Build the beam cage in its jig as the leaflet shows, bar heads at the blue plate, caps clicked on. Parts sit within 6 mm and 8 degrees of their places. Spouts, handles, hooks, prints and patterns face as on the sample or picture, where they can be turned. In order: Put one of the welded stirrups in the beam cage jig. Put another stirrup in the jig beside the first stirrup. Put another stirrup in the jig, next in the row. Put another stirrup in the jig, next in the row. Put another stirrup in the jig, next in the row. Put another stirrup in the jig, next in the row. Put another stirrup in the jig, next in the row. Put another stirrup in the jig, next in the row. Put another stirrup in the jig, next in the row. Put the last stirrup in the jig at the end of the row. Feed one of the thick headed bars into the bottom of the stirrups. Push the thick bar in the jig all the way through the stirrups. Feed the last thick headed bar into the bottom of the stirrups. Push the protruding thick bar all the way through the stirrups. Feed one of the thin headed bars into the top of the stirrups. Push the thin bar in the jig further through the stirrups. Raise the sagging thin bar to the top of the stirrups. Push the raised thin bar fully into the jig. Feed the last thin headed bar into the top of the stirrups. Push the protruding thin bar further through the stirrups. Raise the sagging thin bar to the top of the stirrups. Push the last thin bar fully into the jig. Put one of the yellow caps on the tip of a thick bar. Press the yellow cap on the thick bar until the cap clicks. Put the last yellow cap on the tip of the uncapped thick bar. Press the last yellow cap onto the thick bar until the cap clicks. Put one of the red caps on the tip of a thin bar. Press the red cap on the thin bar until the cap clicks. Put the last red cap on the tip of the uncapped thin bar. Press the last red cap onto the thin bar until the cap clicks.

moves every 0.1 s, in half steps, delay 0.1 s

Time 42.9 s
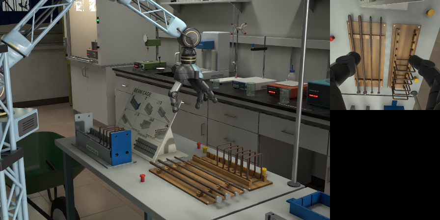C513 R525588664499600501583500556089t500443676i530622660m500555678r470624657e426464640

R603560461
R597568464
R589574466
R572580473
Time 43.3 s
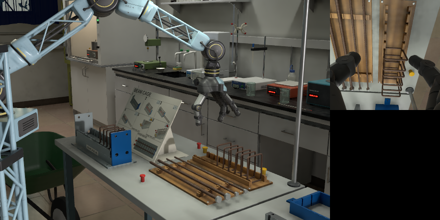C513 R550603655498600500583502556089t500443676i530622660m500555678r470624657e449489638

R550582483499502496500
R525576493
R508566501
R500554502
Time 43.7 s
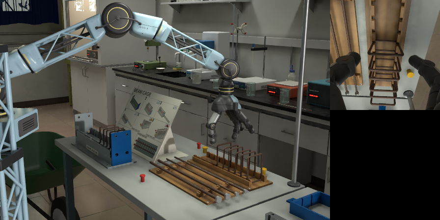C513 R560620651499600500583501555089t500443676i530622660m500555678r470624657e456503637

R498542502
R498524502
hold
hold
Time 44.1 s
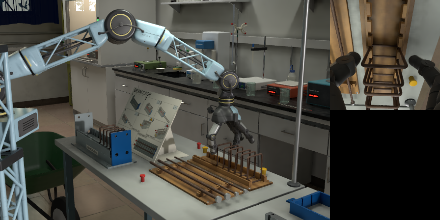C513 R560627652499600500583501555089t500443676i530622660m500555678r470624657e458506637

hold
R500500500
Rt500503500i500503497m500497500
Rt500507500m500493500
Rt500510500m500490500
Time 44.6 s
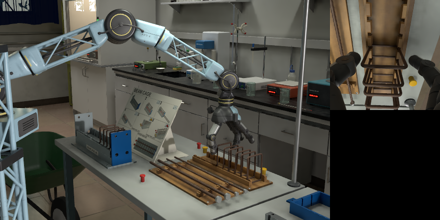C513 R560627652500600500583500555087t500444676i530621660m500554678r470624657e457505637

Rt500512500m500489500
Rt500501500m500498500
Rt500502499i500501499m500494499r500495505
R500488500i500497502r500493506
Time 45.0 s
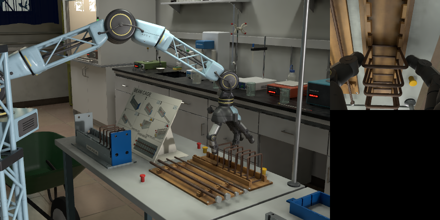C513 R560627652500600500583500555076t500449676i530621661m500549678r470624657e457505637

R500466500t500505499i500495504m500492499r500493506
R494436499i500496503r500492506
R484410499i500499501r500497502
R468396502t500505500r500499500
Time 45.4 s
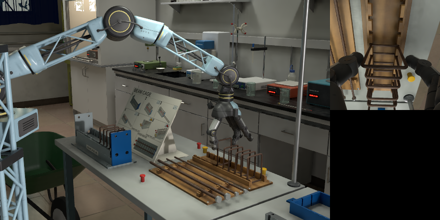C513 R560620651500600500583500555076t500449675i530613667m500548678r470614666e456501637

R444394506
R423400510500500502500i500500499
R409408516
R403420523500500502500
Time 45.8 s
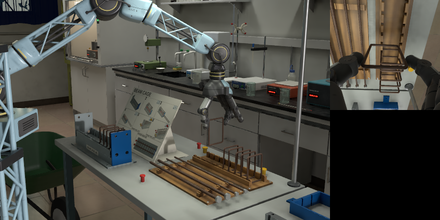C513 R546596653500600501583500555076t500449676i530612667m500548678r470607671e439475637

R398428530i500494504r500505496
R393436537i500492505
R390446542
R389456548501500504500
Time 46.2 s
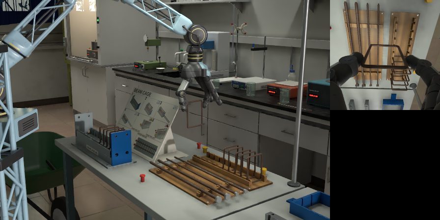C513 R524581660501600501583499555076t500449676i530606671m500548678r470606671e420457638

R388462555
R388470557
R387478559
R387486561
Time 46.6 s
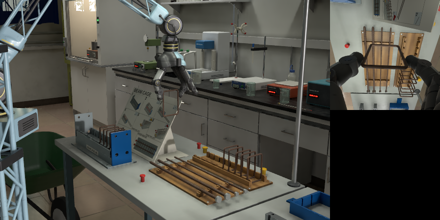C513 R500573672500600502584499555076t500449676i530604672m500548678r470606671e402446638

R387494563
R387502563500498502500i500498501
R389508562
R389514560503500504500
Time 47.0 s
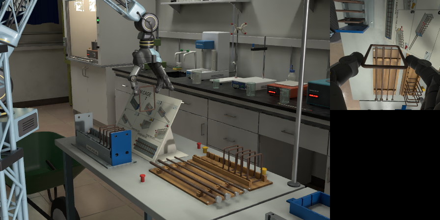C513 R475573685500600502583499556076t500449676i530603672m500548678r470606671e388440638

R389522560
R390532556
R393540552
R396554543
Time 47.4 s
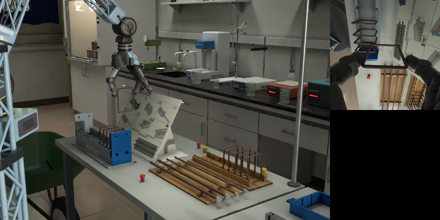C513 R451578698499600503583500555076t500449676i530603672m500548678r470606671e379437640

R403570536
R421584524
R445592512
R470582503502500502500
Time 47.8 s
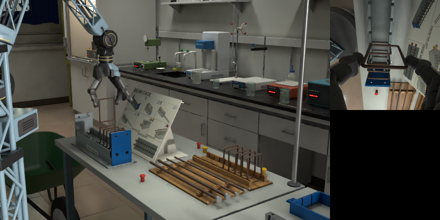C513 R432595704499600502583500555076t500449676i530602672m500548678r470606671e379440648

R488560500
R498534498
R500514498
R500502500
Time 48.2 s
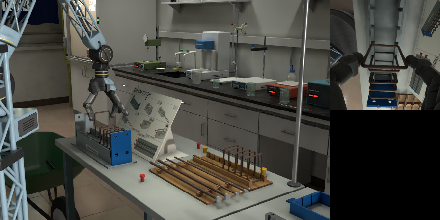C513 R429606704498600503583500555076t500449676i530602672m500548678r470606671e382444653

hold
hold
hold
R500516500
R500534500t500504500i500502499m500494500r500507495
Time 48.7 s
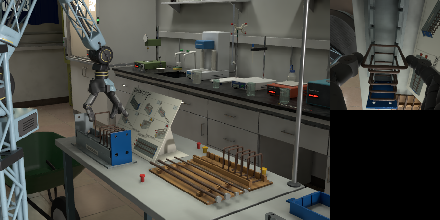C513 R429606705498600503583500555076t500449676i530602672m500548678r470606671e383444653

R500542500500502500500i500503498r500508495
R500540500i500504497m500495500r500508494
R500536498t500503500i500505497r500507495
R500532498i500505497
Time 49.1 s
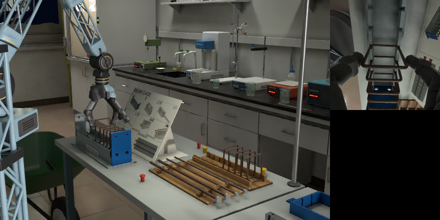C513 R429615705498600503584500555076t500449676i530605670m500548678r470612667e387448659

R500520500i500504498r500500499
Ri500503498r500502499
hold
Ri500502499m500495499r500498501
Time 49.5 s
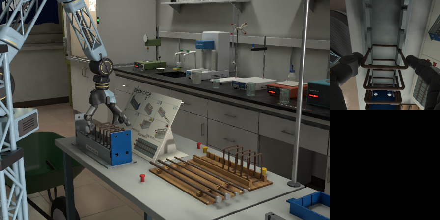C513 R429619705498600503584500555076t500449676i530610668m500548678r470614666e389450660

Rt500502500m500497500r500497502
Rt500501500i500499500m500499500r500499501
Rt500499500i500498501m500501500r500502499
hold
R500496500t500499500m500501500
R500478500t500498500m500501500
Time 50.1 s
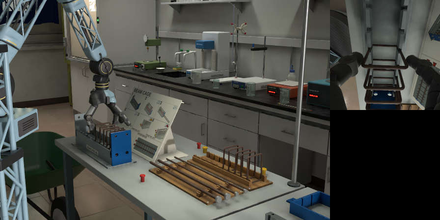C513 R429619705498600503584500555079t500448676i530610668m500550678r470615665e389450660

R502454498t500496500m500503500
R511428494t500494500i500505497m500506500r500503497
R526412487t500496500i500510493m500505500r500506495
R554412474498498500500i500511492r500508494
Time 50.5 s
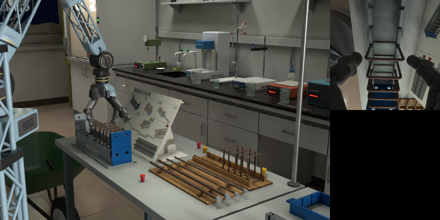C513 R431607704498600504584499555086t500444676i530612666m500554678r470616664e383443651

R582424461t500499500i500509493r500507495
R599436454498500500500i500506495
R603446451r500502498
R605452451i500502498
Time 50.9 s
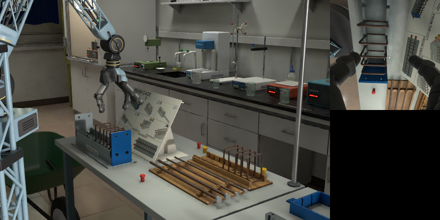C513 R449591695498600503583500555089t500443676i530623658m500555678r470623658e385440642

R607458450
R611464450
R613470447498500498500
R612478445
